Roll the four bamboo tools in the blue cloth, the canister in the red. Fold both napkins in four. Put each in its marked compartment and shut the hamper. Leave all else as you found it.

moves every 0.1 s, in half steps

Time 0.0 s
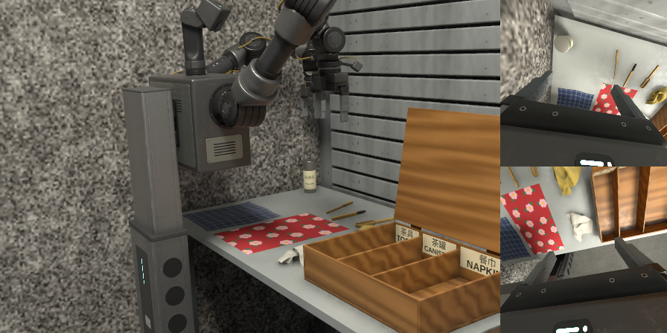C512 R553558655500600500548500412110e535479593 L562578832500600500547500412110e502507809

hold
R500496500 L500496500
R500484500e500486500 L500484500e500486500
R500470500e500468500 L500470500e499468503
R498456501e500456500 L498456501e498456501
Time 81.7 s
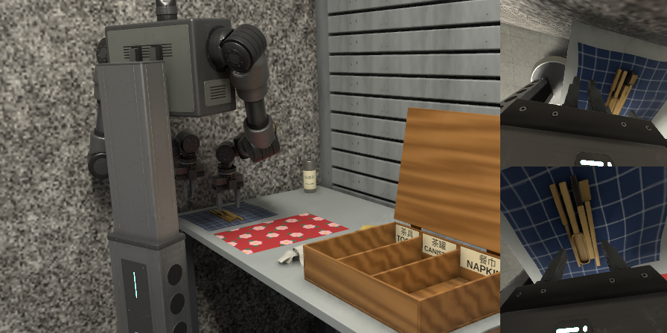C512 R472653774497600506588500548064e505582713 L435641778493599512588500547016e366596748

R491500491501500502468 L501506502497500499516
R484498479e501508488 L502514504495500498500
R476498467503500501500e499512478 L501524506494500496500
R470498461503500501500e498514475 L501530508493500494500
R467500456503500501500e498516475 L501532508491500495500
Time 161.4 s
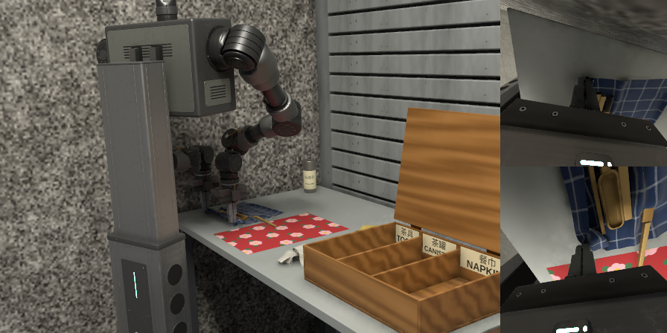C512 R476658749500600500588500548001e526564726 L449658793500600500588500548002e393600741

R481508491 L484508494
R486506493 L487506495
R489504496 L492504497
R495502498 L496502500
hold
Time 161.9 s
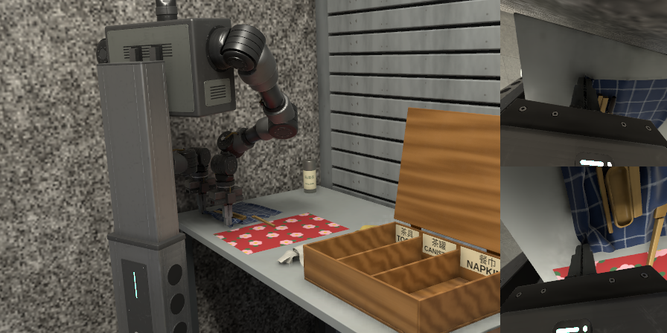C512 R472660747500600500588500548001e524566725 L446660792500600500588500548002e391600739

hold
R494498496500500500529 L494500496500500500528
R488498492 L488498492
R483496492 L485496491
R483494492 L485494491
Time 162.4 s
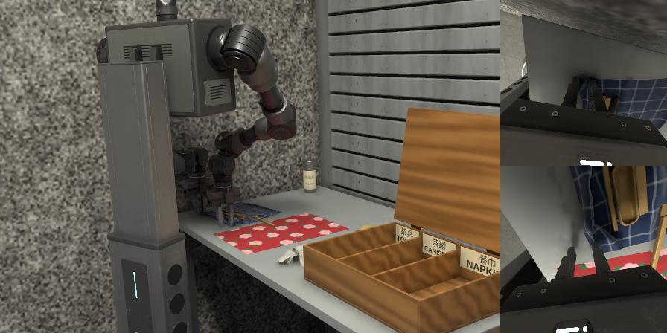C512 R470659746500600500588500548030e523566726 L444659791500600500588500548026e389600737

R485492491 L485492491
R488492492 L486492493
R493494494 L491494495
hold
hold
hold
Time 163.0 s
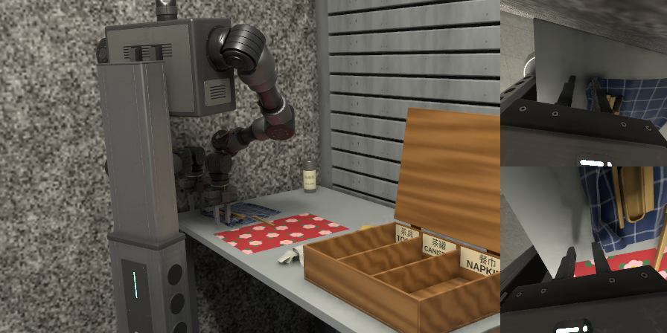C512 R468658745500600500588500548030e521567726 L441658790500600500588500548030e387600736

R500486500 L500492500
R501472502e508484512 L500484500
R504458505e512468523 L500474500
R510454509501500502500e517456528 L500470500
R522462521503500501500e527458521 L502468499
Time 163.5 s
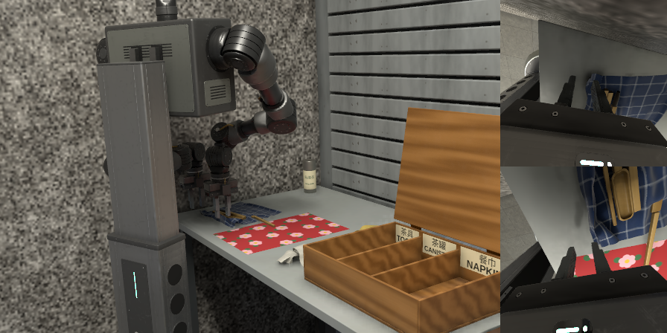C512 R469650746500600501588500548030e524561730 L441653790500600501588500548030e385599737

R536478532503500503500 L506470495
R543484538503500503500 L512474488
R545486537505500502500 L517478484
R539488533505500502500 L519484483
R534490531503500503500 L518488486
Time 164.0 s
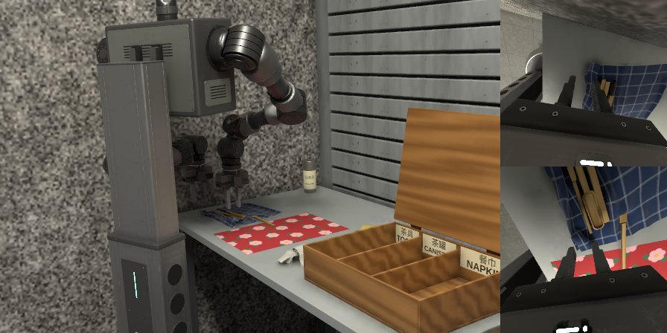C512 R479646754498600504588500548030e533555730 L445647787500600501588500548030e384599740

R526492524503500503500 L512492488
R518494516 L509494491
R510496509
hold
hold
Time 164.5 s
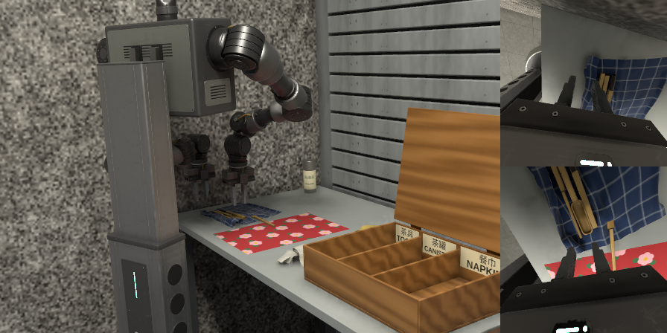C512 R483644758496600506588500548030e536553729 L447646785500600500588500548030e384599741

hold
R494506492 L496506502500500500510
R488512483497500499500 L491510504
R481518473497500497500 L486516508
R477520469494500496500 L482520513
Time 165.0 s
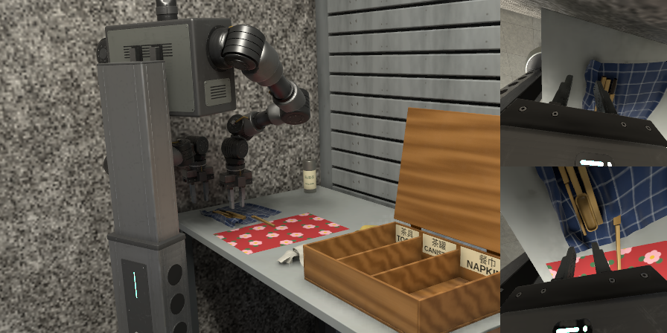C512 R480647754498600504588500548030e534555729 L445648787500600500588500548040e384599740

R474524466 L482524513
R475524469495500498500e474516501 L483524510
R478528470495502498500e474518501 L486526508
R483532477497502497500 L492528506
R489536485 L495528504
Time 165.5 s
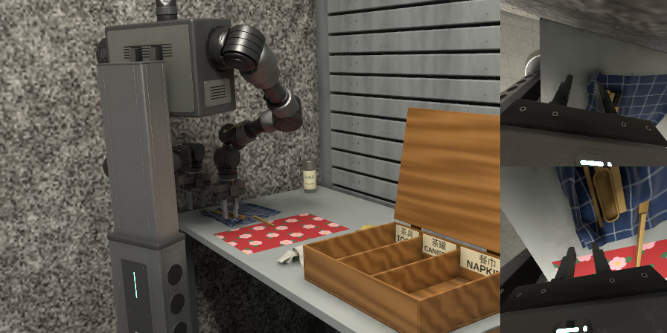C512 R475655747500600500588500547030e528560728 L441655789500600500588500548040e385600737

R498534495 L498524501
R502526499 L500520500
R500520500 L500514500
hold
hold
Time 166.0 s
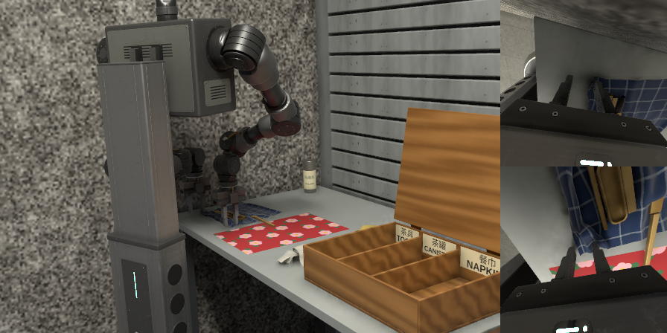C512 R475660747500600500588500547030e526564727 L441659789500600500588500548040e386600735

L500500500
R500500500
hold
R500502500
R500508500
R500512500
R500510500
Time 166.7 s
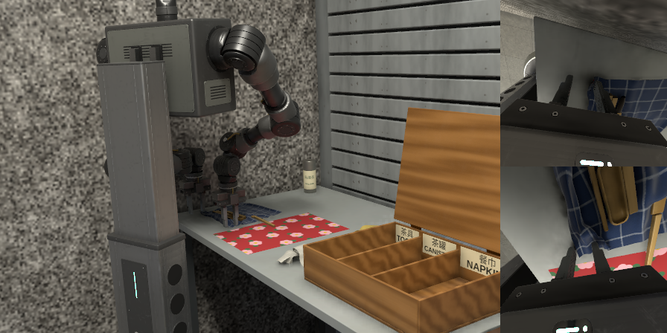C512 R475661747500600500588500547030e525564726 L441659789500600500588500548040e386600735

R500506500
hold
hold
R502504499500500500492 L500500500
hold
hold
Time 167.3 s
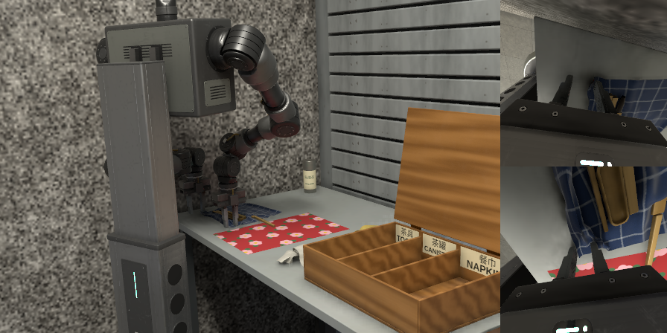C512 R475662747501600500588499547022e525564726 L441659789500600500588500548040e386600735

R503502501498498501492
R503504501498498501492
R503504501500500500492
R502502499500500500494
R502502499500500500496
